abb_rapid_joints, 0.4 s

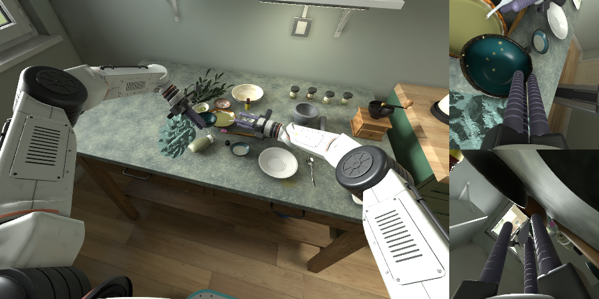R joints 84 -1 33 37 86 -62 -24, 815 142 51, 27 96 -11, -3 -11 -99, 40. L joints 103 38 41 56 19 -90 158, 711 274 79, -11 -72 -68, -54 -53 65, 10. Torso joints 755. Camera 134 23 650, 63 17 -76, 26 -96 0
T_ROB_R: MoveAbsJ [84.5,-1.5,32.8,37.2,86.5,-62.4,-23.7], vmax, fine, tool0;
T_ROB_R: g_MoveTo 40.3;
T_ROB_L: MoveAbsJ [103.4,38.4,41.3,56.1,19.3,-89.8,158.4], vmax, fine, tool0;
T_ROB_L: g_MoveTo 10.2;
Set_torso [754.9];

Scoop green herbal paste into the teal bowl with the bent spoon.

T_ROB_L: MoveAbsJ [103.5,38.4,41.4,56.1,19.2,-89.7,158.3], vmax, fine, tool0;
T_ROB_L: g_MoveTo 0.5;
